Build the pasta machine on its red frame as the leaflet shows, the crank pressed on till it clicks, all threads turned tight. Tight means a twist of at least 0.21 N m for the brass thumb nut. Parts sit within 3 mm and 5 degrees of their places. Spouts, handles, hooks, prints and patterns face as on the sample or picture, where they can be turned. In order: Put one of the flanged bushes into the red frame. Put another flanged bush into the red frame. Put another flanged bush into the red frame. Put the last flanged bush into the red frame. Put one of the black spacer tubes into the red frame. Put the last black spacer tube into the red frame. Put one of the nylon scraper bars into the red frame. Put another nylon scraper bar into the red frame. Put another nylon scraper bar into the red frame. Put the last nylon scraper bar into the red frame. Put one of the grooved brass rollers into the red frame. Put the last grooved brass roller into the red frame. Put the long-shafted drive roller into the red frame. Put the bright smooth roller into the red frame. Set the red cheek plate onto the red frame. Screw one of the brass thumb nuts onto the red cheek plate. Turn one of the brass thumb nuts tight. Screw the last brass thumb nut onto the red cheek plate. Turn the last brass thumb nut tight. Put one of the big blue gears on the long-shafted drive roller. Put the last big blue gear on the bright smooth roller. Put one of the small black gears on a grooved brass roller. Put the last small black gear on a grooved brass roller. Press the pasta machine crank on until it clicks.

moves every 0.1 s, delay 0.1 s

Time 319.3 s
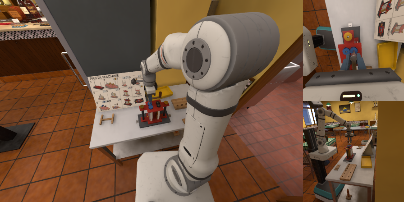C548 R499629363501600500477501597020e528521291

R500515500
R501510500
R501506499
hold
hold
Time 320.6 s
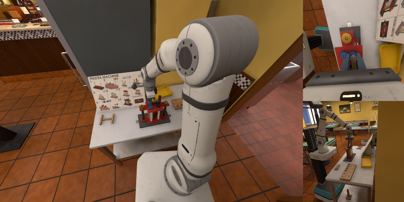C548 R498635364501600500477500597020e527522294

R500512500
R500511500500501500500
hold
hold
hold
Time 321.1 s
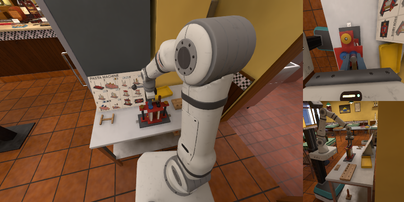C548 R498637364501600501478499598020e526522295

R500505500
R500502500
R500500500
R500497500
hold
hold
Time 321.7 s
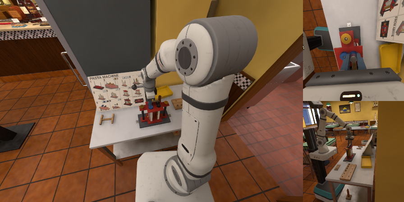C548 R498636363501600500478500598020e527522294

hold
R500499500
R500500500500500500512
hold
R501500500
hold
R500499500
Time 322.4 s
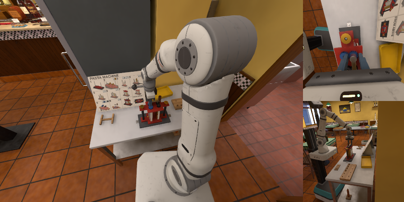C548 R499637364501600500478500598032e527522295

R500489499
R500477499
R501462498
R502454495500499500538
R505451486
